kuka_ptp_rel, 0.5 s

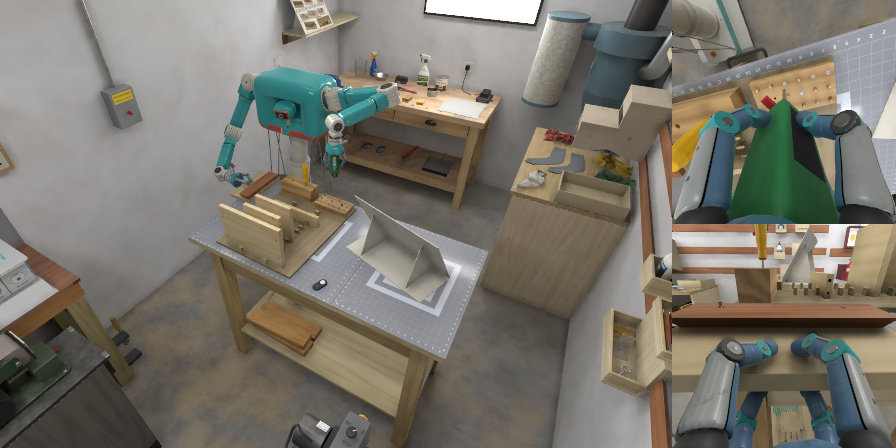R joints 20 21 -36 61 132 -67 20, 397 -63 969, 1 100 1, 71 0 -70, 22, tips 0 -17 122, 17 0 122, 0 18 123, -18 0 123. L joints 87 106 -94 127 100 -74 -25, 321 435 1193, 0 0 -100, -48 88 0, 35, tips 0 23 123, 24 0 122, 0 -25 122, -24 0 122. Torso joints 655. Base. Camera 1670 1226 2123, -67 -39 -63, -50 86 0

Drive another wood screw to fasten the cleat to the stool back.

R: GRIP(6.7)
L: PTP_REL {A1 -3.96, A2 -1.95, A3 -1.94, A4 -0.21, A5 -3.90, A6 4.91, A7 1.14}
L: GRIP(19.9)
